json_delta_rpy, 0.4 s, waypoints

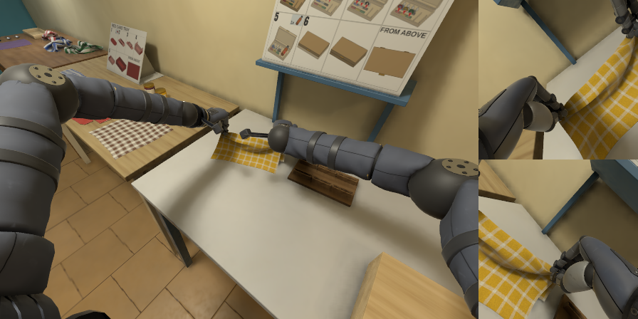R 721 34 95, 36 -3 -93, 93 4 36, 0, tips 14 39 124, 20 50 125, 3 49 125, -13 47 122, -28 49 109. L 734 240 91, 30 -7 -95, -88 36 -31, 0, tips 12 -46 122, 21 -44 124, 2 -49 126, -12 -47 121, -28 -49 109. Base. Head 15 44. Camera 130 21 563, 70 18 -69, 26 -97 0

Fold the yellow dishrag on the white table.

{"right": {"position": {"x": 23.3, "y": -3.5, "z": -19.0}, "rotation": {"roll": 0.3, "pitch": 2.2, "yaw": 0.0}, "thumb": {"thumb_x": 4.2, "thumb_y": 28.7, "thumb_z": -13.6}, "index": {"index_x": -0.9, "index_y": -18.0, "index_z": -8.6}, "middle": {"middle_x": 1.5, "middle_y": -7.0, "middle_z": -3.7}, "ring": {"ring_x": 0.0, "ring_y": -0.1, "ring_z": 0.0}, "little": {"little_x": 0.6, "little_y": 0.6, "little_z": 0.3}}, "left": {"position": {"x": 14.5, "y": -2.2, "z": -22.1}, "rotation": {"roll": 0.5, "pitch": 1.5, "yaw": 0.8}, "thumb": {"thumb_x": 6.4, "thumb_y": -20.1, "thumb_z": -10.5}, "index": {"index_x": -2.5, "index_y": 12.3, "index_z": -5.8}, "middle": {"middle_x": 2.2, "middle_y": 10.0, "middle_z": -5.2}, "little": {"little_x": 0.0, "little_y": -0.7, "little_z": 0.0}}, "head": {"pan": -0.2, "tilt": 0.0}}
